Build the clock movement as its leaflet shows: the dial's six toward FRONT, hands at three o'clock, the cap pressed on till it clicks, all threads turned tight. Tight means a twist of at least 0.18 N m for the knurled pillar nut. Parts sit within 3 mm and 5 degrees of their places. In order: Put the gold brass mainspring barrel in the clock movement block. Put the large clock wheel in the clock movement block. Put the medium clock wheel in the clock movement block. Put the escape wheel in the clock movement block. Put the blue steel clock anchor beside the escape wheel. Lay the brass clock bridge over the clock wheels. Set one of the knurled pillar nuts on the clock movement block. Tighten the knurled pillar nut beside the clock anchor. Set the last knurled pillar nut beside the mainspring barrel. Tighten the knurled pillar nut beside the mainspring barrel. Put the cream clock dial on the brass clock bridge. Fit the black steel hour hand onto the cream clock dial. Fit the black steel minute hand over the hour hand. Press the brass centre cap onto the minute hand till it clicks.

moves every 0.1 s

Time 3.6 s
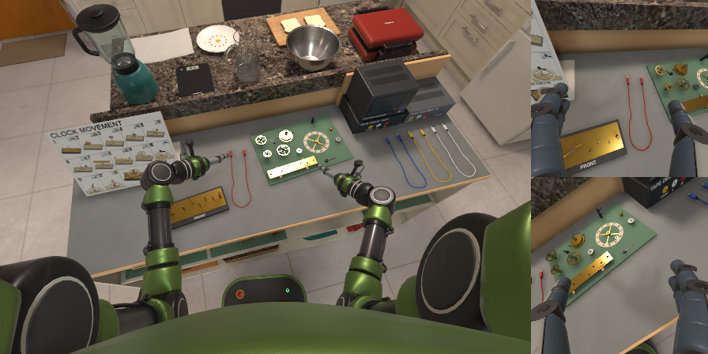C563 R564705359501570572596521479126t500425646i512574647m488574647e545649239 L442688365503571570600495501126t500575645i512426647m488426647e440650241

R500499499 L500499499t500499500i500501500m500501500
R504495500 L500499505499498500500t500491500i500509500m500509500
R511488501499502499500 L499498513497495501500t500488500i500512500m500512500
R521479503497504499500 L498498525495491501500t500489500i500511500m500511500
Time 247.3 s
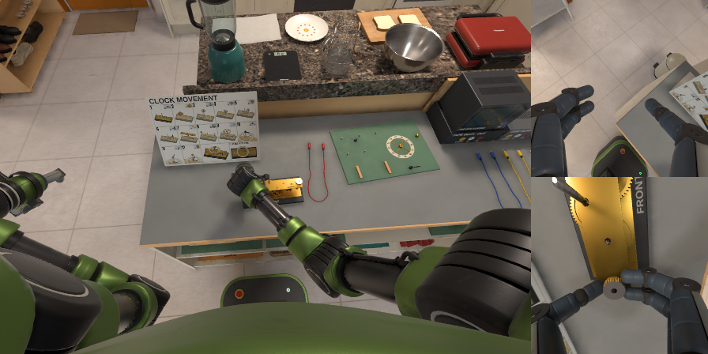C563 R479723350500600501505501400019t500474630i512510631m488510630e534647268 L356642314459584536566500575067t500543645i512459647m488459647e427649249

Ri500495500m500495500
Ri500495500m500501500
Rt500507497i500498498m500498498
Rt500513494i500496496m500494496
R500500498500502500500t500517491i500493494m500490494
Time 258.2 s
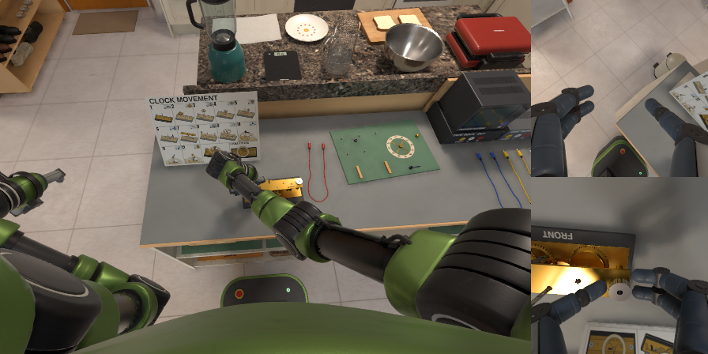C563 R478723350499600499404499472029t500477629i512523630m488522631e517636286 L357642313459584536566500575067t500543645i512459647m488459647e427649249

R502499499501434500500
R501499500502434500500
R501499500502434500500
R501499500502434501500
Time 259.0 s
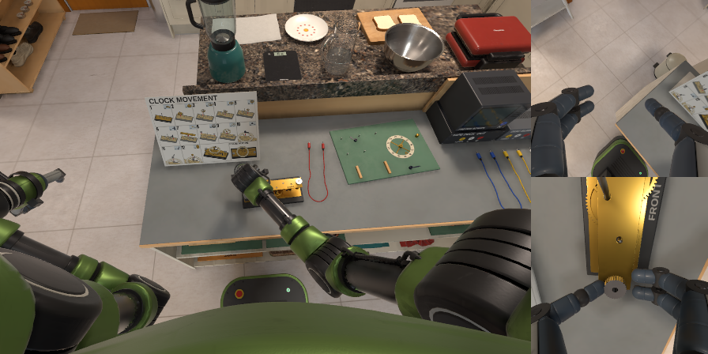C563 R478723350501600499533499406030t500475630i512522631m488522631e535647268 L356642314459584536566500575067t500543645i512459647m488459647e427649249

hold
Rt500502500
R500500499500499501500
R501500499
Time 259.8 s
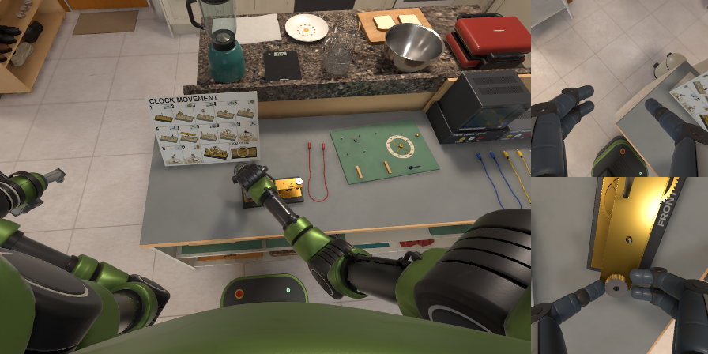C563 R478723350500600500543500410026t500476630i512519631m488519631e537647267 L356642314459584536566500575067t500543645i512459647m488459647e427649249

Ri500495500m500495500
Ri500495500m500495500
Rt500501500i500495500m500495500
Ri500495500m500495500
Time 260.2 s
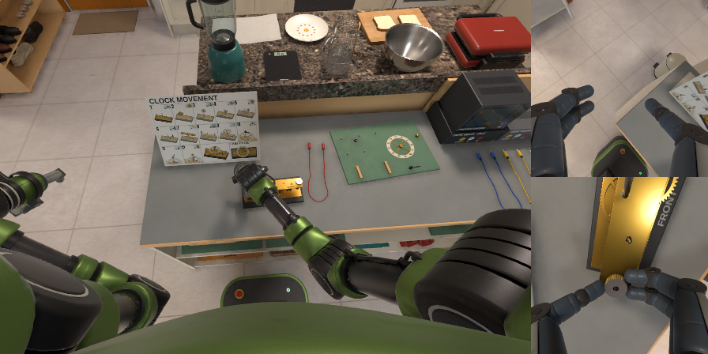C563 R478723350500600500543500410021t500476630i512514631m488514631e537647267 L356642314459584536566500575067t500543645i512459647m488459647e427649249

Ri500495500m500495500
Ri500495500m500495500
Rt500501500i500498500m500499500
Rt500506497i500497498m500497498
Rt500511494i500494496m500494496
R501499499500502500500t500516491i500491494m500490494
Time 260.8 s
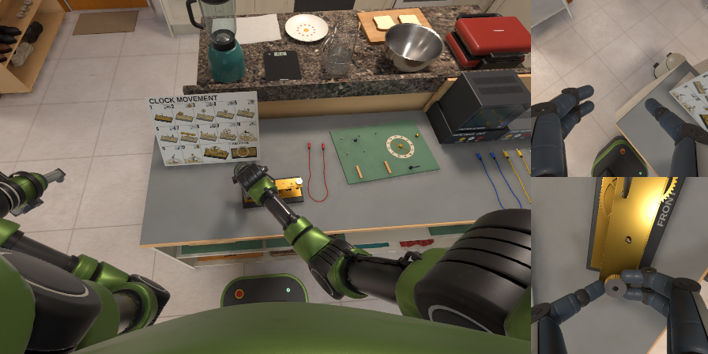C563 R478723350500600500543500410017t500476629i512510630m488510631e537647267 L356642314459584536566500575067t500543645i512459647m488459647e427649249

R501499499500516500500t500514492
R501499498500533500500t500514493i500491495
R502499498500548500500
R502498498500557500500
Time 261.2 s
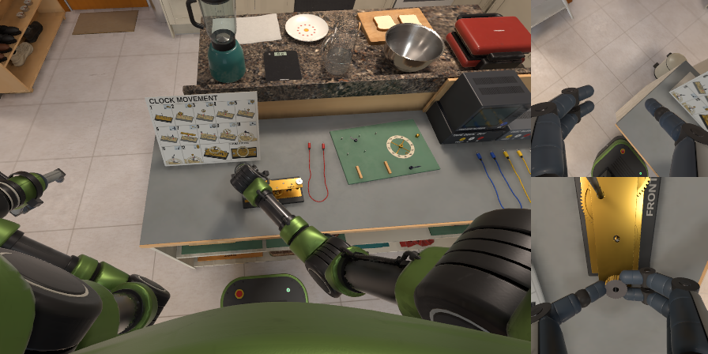C563 R478724350500600499512499401015t500478628i512508629m488510630e534647268 L357642313459584536566500575067t500543645i512459647m488459647e427649248

R502498498501562500500i500493496
R503498499501564499500
R503499499501564499500
R504498498500564499500
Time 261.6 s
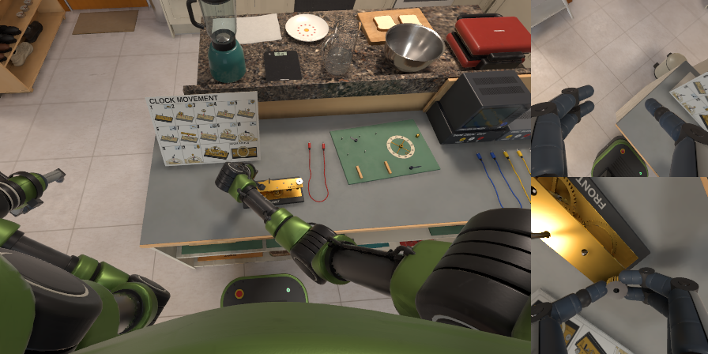C563 R478724350499600500440499420014t500479628i512508629m488511630e526643275 L357642313459584536566500575067t500543645i512459647m488459647e428649248

R504499498500564499500t500512494m500488493
R505499497499565499500
R505499497499565498500
R505499496499565499500
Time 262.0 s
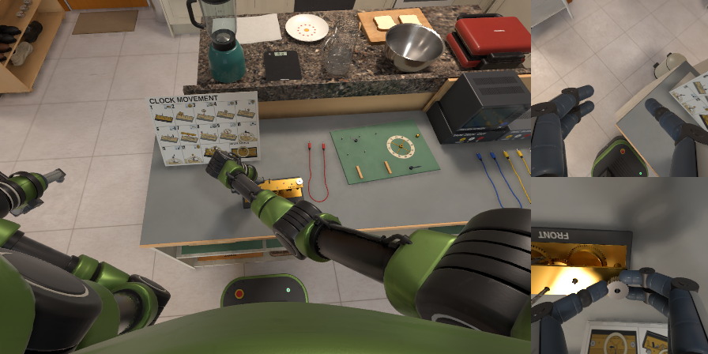C563 R478724350498600501403498476014t500480628i512508630m488512631e516634288 L357642313459584536566500575067t500543645i512459647m488459647e428649248

R505498495498564499500
R505498495498564499500
R502499498500491500500
R502499498501469500500t500509496m500485492
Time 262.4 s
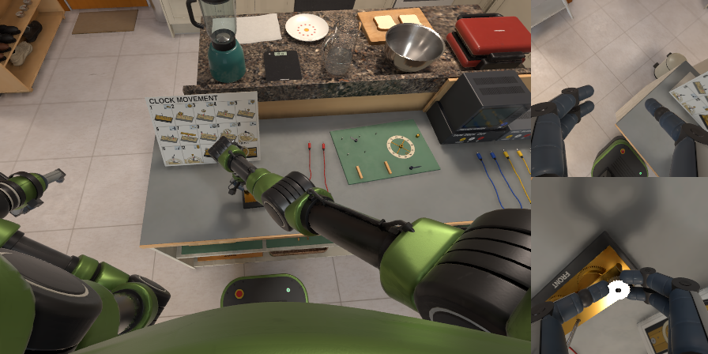C563 R478724350498600501410498543013t500481628i512509630m488512630e511626297 L357642313459584536566500575067t500543645i512459647m488459647e428649247

R502498497
hold
hold
hold
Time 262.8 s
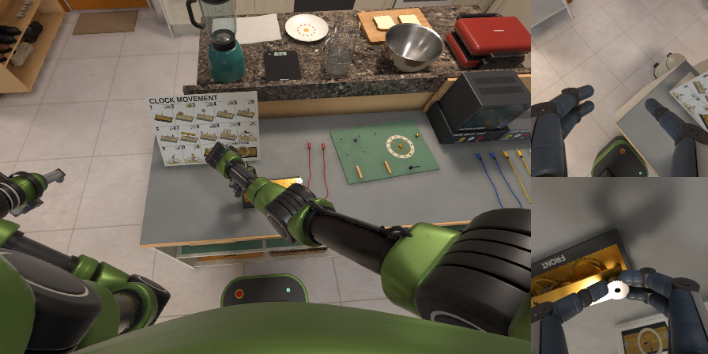C563 R478723351498600501401498517014t500480628i512509630m488512631e512629294 L357642313459584536566500575067t500543645i512459647m488459647e428649248

R501499499
hold
hold
hold
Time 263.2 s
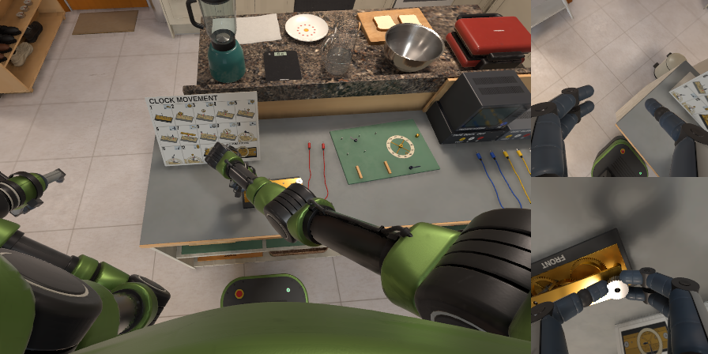C563 R477723351498600501401498517014t500480628i512509630m488512631e512629294 L357642313459584536566500575067t500543645i512459647m488459647e427649249

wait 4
Rm500487492
Rt500505498i500496498m500493497
R501499499t500499500i500500501m500499500
Rt500498500i500502500m500501500
Rt500498500i500503500m500503500
Rt500497499i500504499m500504499
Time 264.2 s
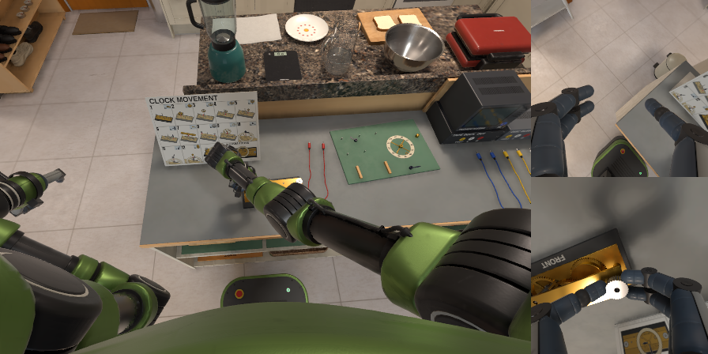C563 R477723351499600501401498517019t500477629i512511630m488514631e512629294 L357642313459584536566500575067t500543645i512459647m488459647e427649249

Rt500495500i500511500m500510499
Ri500511500m500510499
Rt500499501m500506500
R502499498500489500500t500503501
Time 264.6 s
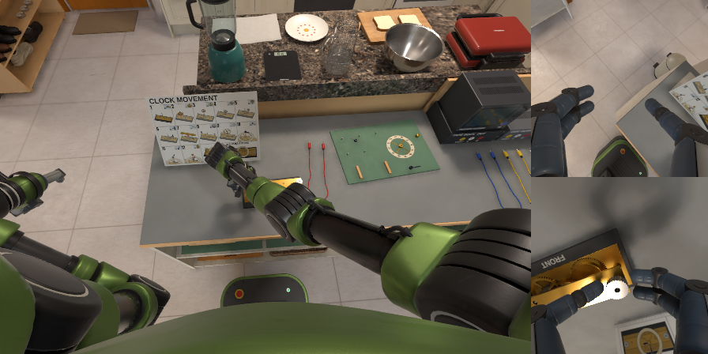C563 R477723351498600501401498516032t500473629i512521630m488523630e512629294 L357642313459584536566500575067t500543645i512459647m488459647e427649249

R504499497499471499500
R505499497499456498500
R505499497500448498500
R504499498501447499500
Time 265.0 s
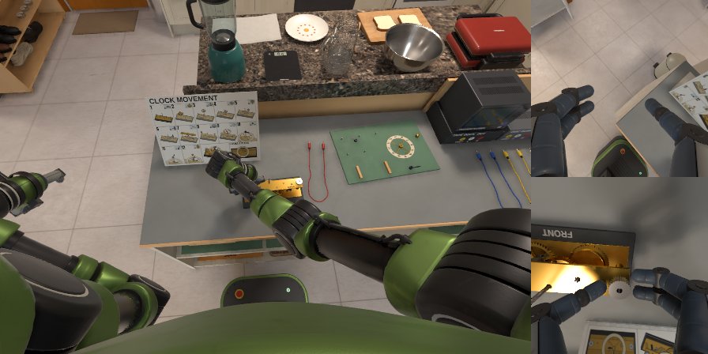C563 R478723350500600499407500465029t500476629i512522630m488523630e516635286 L357642313459584536566500575067t500543645i512459647m488459647e427649249

R503499498501446500500
R502499499501446500500
R501499499501446500500
R501499500501447500500
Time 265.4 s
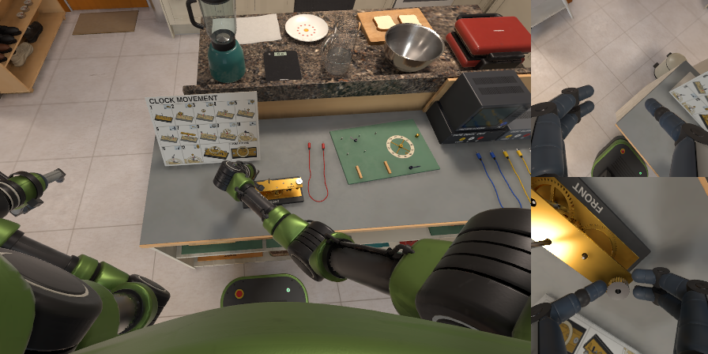C563 R478723350500600499442500419029t500476629i512522630m488523630e525643276 L357642314459584536566500575067t500543645i512459647m488459647e427649249

R501499500501447500500
R501499500501458500500
R501499500501476501500
hold
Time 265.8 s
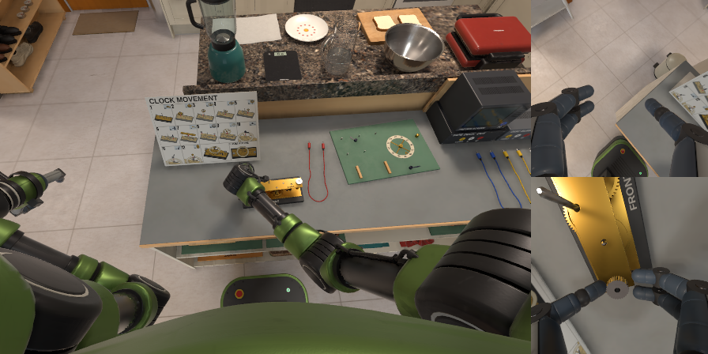C563 R478723351500600500491500400029t500476629i512522630m488523630e532646270 L356642314459584536566500575067t500543645i512459647m488459647e427649249

R501499499500498501500
hold
R501500499500500500500
R501500499
Rt500501500m500499500
Rt500505500i500496500m500495500
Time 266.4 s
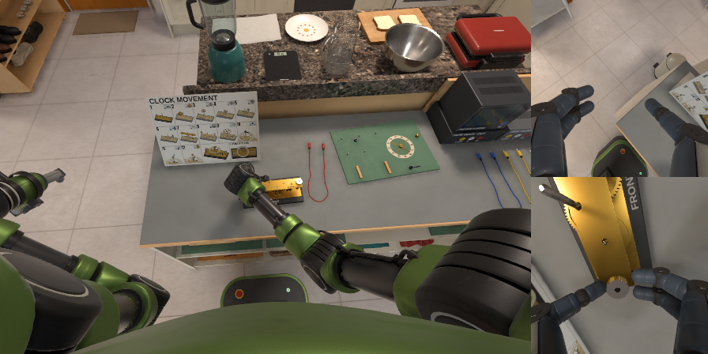C563 R478723351500600500492500400029t500476629i512522630m488523630e532646270 L356642314459584536566500575067t500543645i512459647m488459647e427649249

hold
Rt500502500i500496500m500495500
Rt500499499i500496500m500495500
Ri500496500m500495500
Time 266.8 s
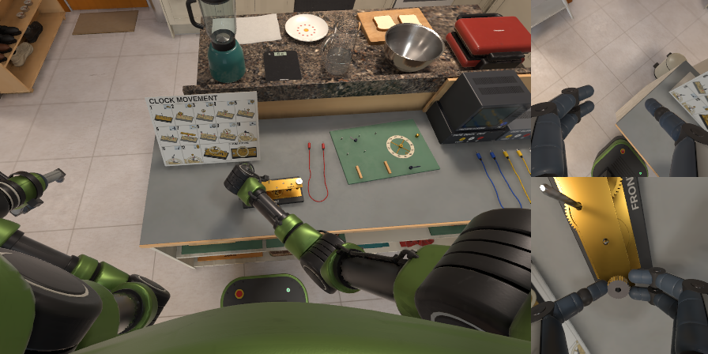C563 R478723351500600500492500400022t500479630i512519630m488518630e532646270 L356642314459584536566500575067t500543645i512459647m488459647e427649249

Ri500496500m500495500
Ri500496500m500495500
Ri500496500m500501500
Ri500496501m500501500
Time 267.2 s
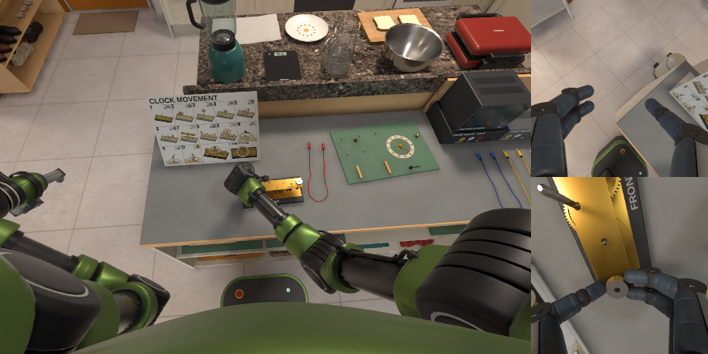C563 R478723351500600500492500400020t500477629i512514630m488514631e532646270 L356642314459584536566500575067t500543645i512459647m488459647e427649249

Ri500496500
Ri500495500
Ri500495500
Rt500503499i500498499m500497499
Rt500506497i500497497m500495497
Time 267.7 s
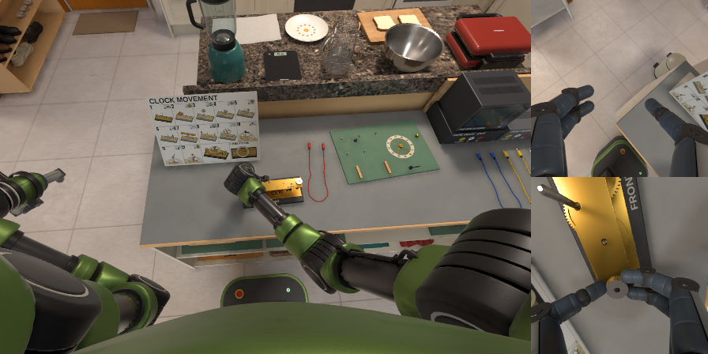C563 R478723351500600500492500400018t500477629i512510631m488515631e532646270 L356642314459584536566500575067t500543645i512459647m488459647e427649249

Rt500508496i500495496m500494497
Rt500508496
R501499499500514500500t500508496i500494497m500494497
R501499498500535500500
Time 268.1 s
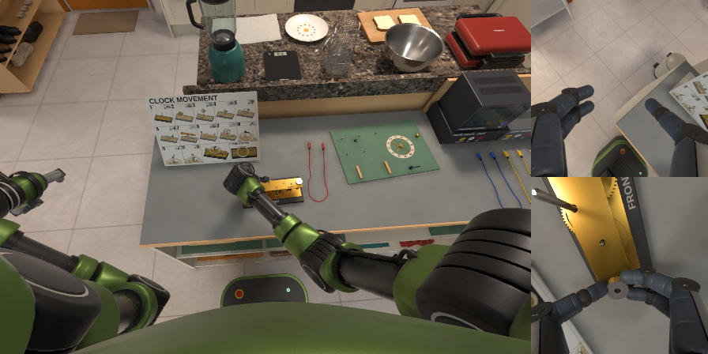C563 R478724350500600500482500402015t500479628i512509630m488513630e532646270 L356642314459584536566500575067t500543645i512459647m488459647e427649249

R501499498500553500500t500508496i500494497m500493497
R502499498500562500500
R502499499500565499500
R502499499500566499500
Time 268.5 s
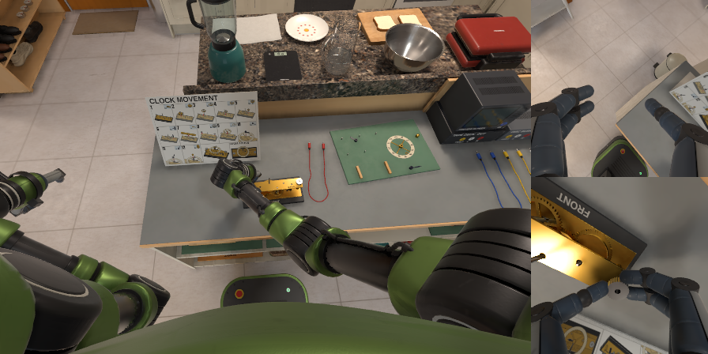C563 R478724350499600500420499440014t500480628i512509630m488513630e523641278 L357642314459584536566500575067t500543645i512459647m488459647e428649249

R503498498500565499500t500508497
R503498498500565499500t500509496i500493497m500492497
R503499498499565499500t500510495i500492496m500490495
R503499497499566500500t500511494i500491495m500488494
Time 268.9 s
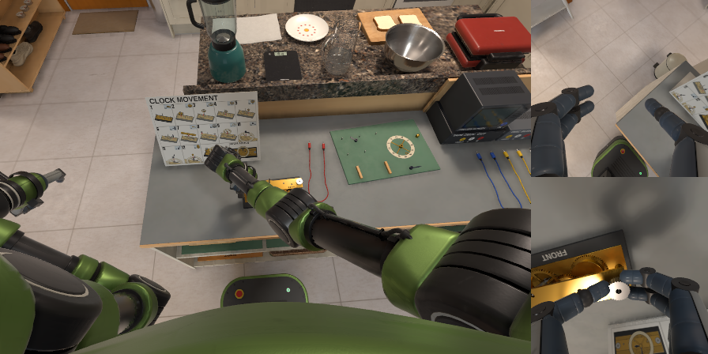C563 R478724350500600501400500505014t500481628i512509630m488514630e513631292 L357642313459584536566500575067t500543645i512459647m488459647e428649248

R504499497499566500500
R504499497499566500500t500510495
R504499496499565500500
R504499496499566501500t500510495i500490495m500486494
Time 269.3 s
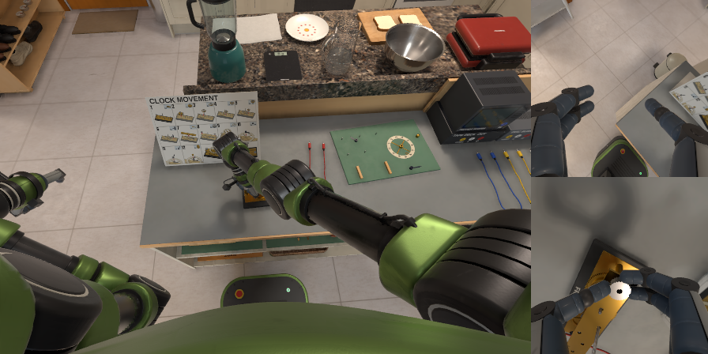C563 R478723350501600501442499582013t500482627i512509630m488515631e510621303 L357642313459584536566500575067t500543645i512459647m488459647e428649248

R502498498500484500500
hold
hold
hold
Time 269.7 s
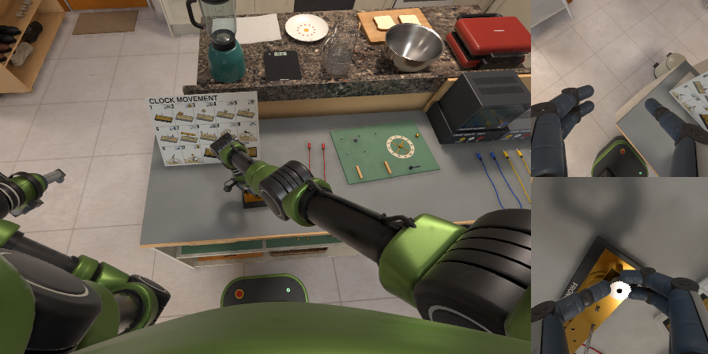C563 R478723351501600501426500567013t500482628i512509630m488515631e509621304 L357642313459584536566500575067t500543645i512459647m488459647e428649248

Ri500489494m500485492
R503499498
R502498498500500500500
hold
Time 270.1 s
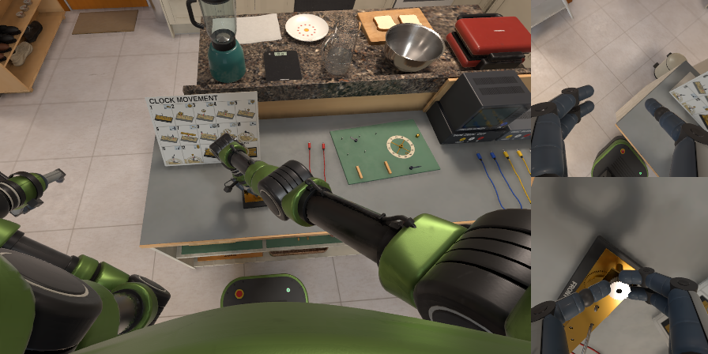C563 R478723350501600501425500566012t500482628i512508630m488514631e509620303 L357642313459584536566500575067t500543645i512459647m488459647e428649248

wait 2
Rt500508496i500493496m500489495
Rt500502499i500498499m500497499
Rt500499500i500501500m500501500
Rt500498500i500502500m500502500
Rt500497499i500503499m500503499
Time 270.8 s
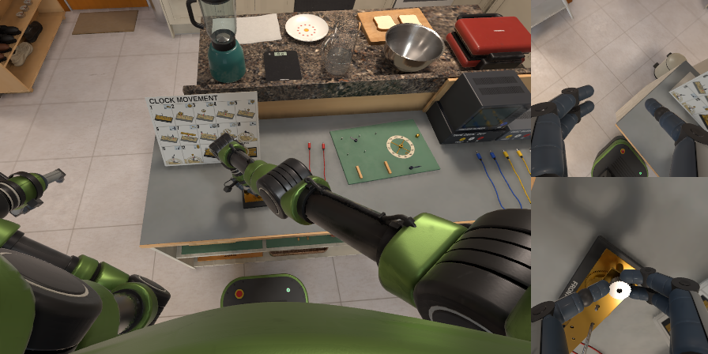C563 R478723350502600501425501566016t500480629i512510631m488517632e508620304 L357642313459584536566500575067t500543645i512459647m488459647e428649248

R502500499t500495500i500504499m500504499
Ri500513499m500506499
Rt500498501i500514499m500506499
Rt500500501m500503500
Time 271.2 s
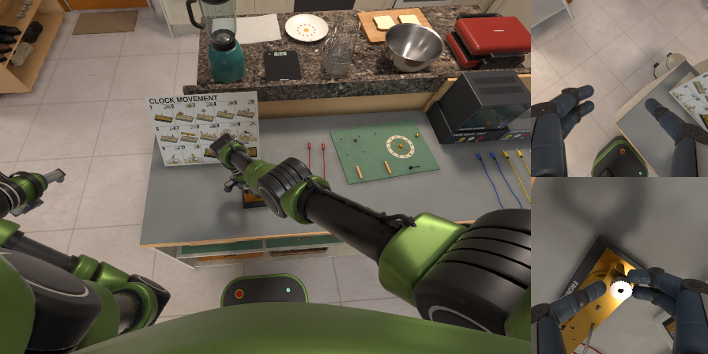C563 R478723350501600501425500566028t500476629i512520630m488522631e508619304 L357642313459584536566500575067t500543645i512459647m488459647e427649249

Ri500503501
R501498499500495501500i500499501m500499500
R502499498500477502500
R504499497499458502500
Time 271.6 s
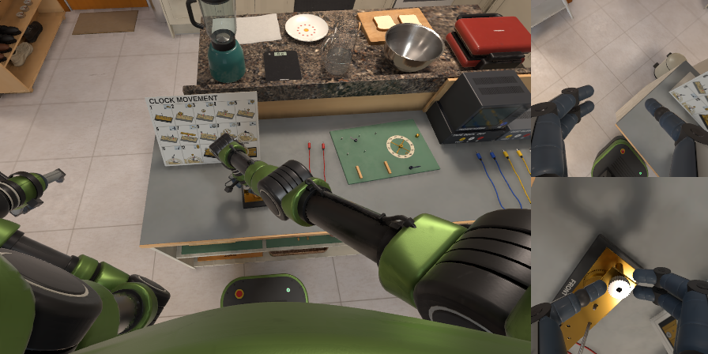C563 R478723351501600501423500563030t500476629i512524631m488523631e509622302 L357642313459584536566500575067t500543645i512459647m488459647e427649248

R505500497500446501500i500499500
R505499498500442500500
R503499499501440499500
R502499500501440499500
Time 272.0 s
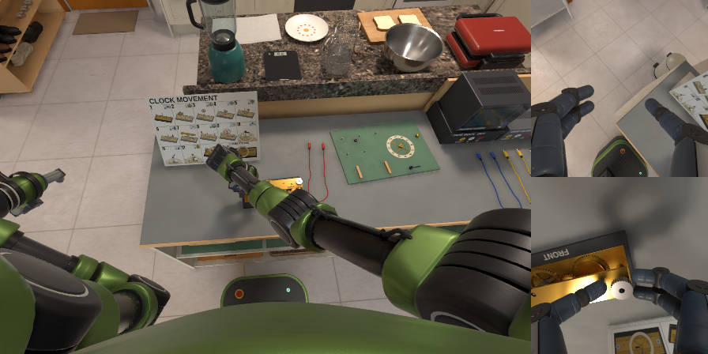C563 R479723350498600499400499504029t500476629i512523631m488523631e514633290 L357642313459584536566500575067t500543645i512459647m488459647e427649249

R501499499501440500500
R501499499501445500500
R502499499502463500500
R501499499502482500500
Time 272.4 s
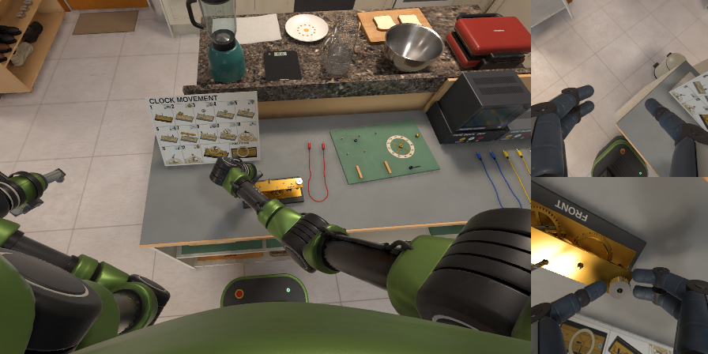C563 R479723350500600499424499435029t500476629i512522631m488523631e522641279 L357642314459584536566500575067t500543645i512459647m488459647e427649249

hold
hold
R501500500
R501500500500500500500t500505500i500495500m500495500
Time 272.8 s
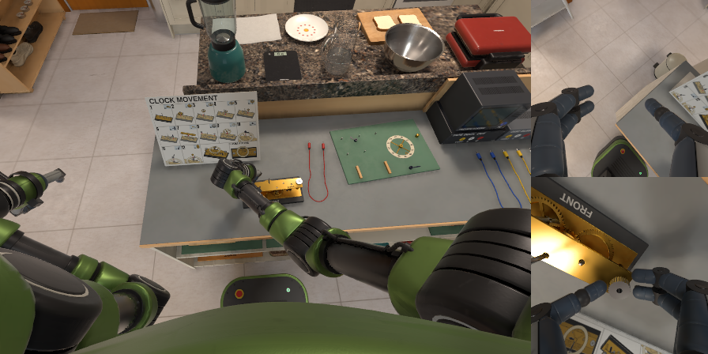C563 R479723350499600500427500431029t500476629i512522631m488523631e523641278 L357642314459584536566500575067t500543645i512459647m488459647e427649249

hold
R501499499t500505500i500495500m500495500
Rt500505500i500495500m500495500
Rt500500501i500495500m500495500
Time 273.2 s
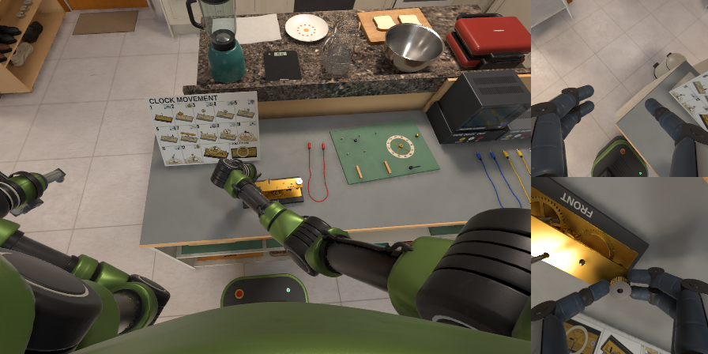C563 R479723351500600500427500431019t500481630i512517631m488518631e523641278 L357642314459584536566500575067t500543645i512459647m488459647e427649249

Rt500499500i500495500m500500499
Ri500495500m500500499
Ri500495500
Ri500495500
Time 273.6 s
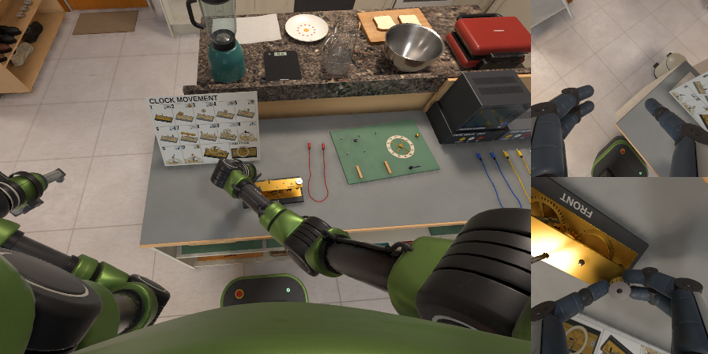C563 R479723350500600500427500431017t500480630i512511631m488518631e523641278 L357642314459584536566500575067t500543645i512459647m488459647e427649249

Rt500503498i500499499m500498499
Rt500507496i500497497m500496498
Rt500509495i500495496m500494497
R501499500500505501500
R501499499500522501500t500508496i500494497m500493497
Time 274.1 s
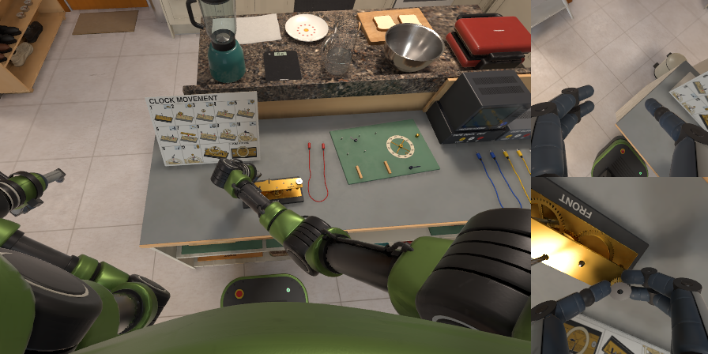C563 R479724350499600500425499434014t500483628i512510630m488517630e523641278 L357642314459584536566500575067t500543645i512459647m488459647e427649249

R500498499500542500500
R500498498499555500500t500508496i500493497m500492497
R500498499499559500500t500510495i500493496m500491496
R501498499499560500500t500511494i500492496m500490496
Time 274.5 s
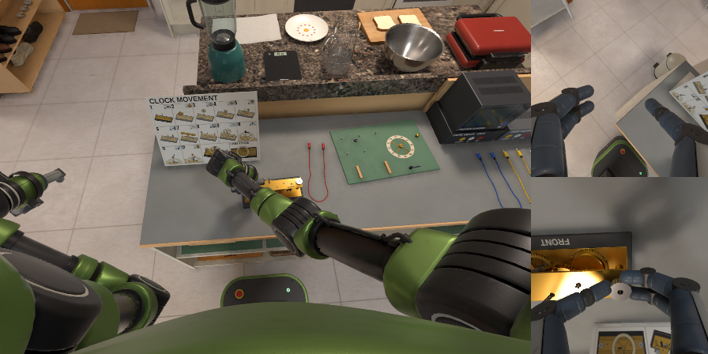C563 R478724350498600500400498493013t500483628i512509629m488517630e516635288 L357642314459584536566500575067t500543645i512459647m488459647e427649249

R501498499499561499500
R502498499499561499500t500511494m500489495
R502498499499561500500t500511494m500488495
R502498499499561500500
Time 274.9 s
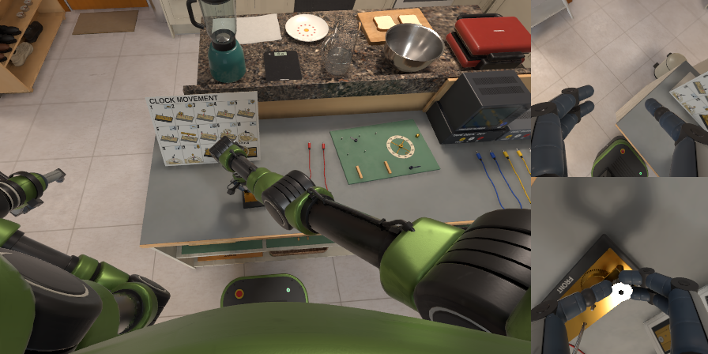C563 R478724350499600501422498562011t500484628i512508629m488517630e511625300 L357642314459584536566500575067t500543645i512459647m488459647e428649249

R503498499498561500500
R503498499498561500500
R503498499499562501500
R504498498499562501500
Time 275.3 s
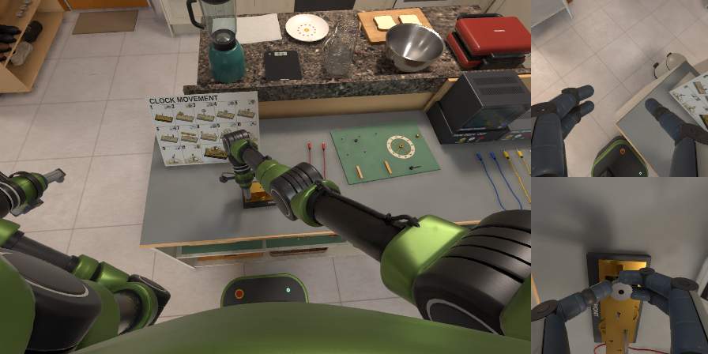C563 R478724350500600501485499599011t500484628i512508629m488517630e515623304 L357642313459584536566500575067t500543645i512459647m488459647e428649248

R504498498499561501500
R504498498499561501500i500493496m500487493
R504499497499561501500
R504499497499561502500
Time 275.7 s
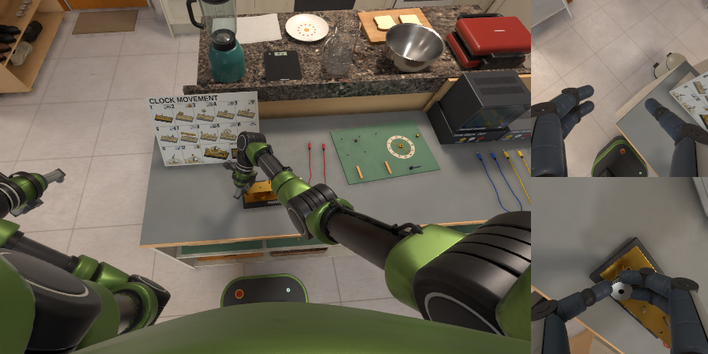C563 R478724351501600501556499583011t500484628i512508629m488517630e525633295 L357642313459584536566500575067t500543645i512459647m488459647e428649248

R504498496499561502500
R504498495499561502500
R504498495500557501500
R503498494500539501500
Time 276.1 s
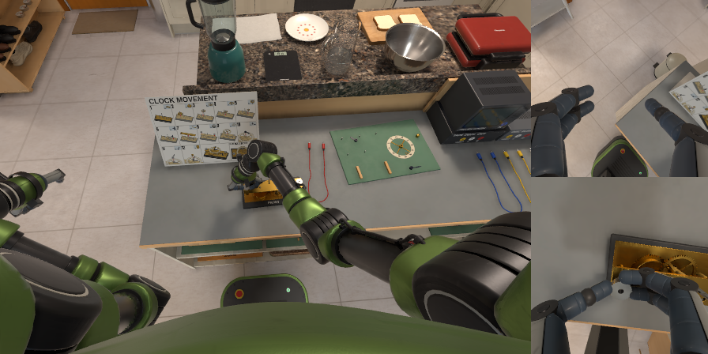C563 R478723351501600500596499527011t500484628i512508629m488517630e532642283 L357642313459584536566500575067t500543645i512459647m488459647e428649248

R501499498500486500500t500512492i500492495m500489495
hold
hold
hold
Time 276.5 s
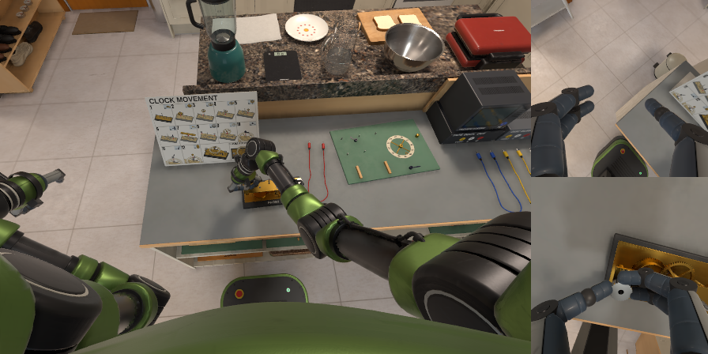C563 R477724351501600499590499544011t500484628i512507629m488517630e531640286 L357642313459584536566500575067t500543645i512459647m488459647e428649248

Rt500512493i500494497
hold
Rt500507496i500497498m500493497
Rt500501500i500499500m500498500
Rt500499500i500501500m500501500
Rt500498500i500502500m500502500
R501499498t500497499i500504499m500504499
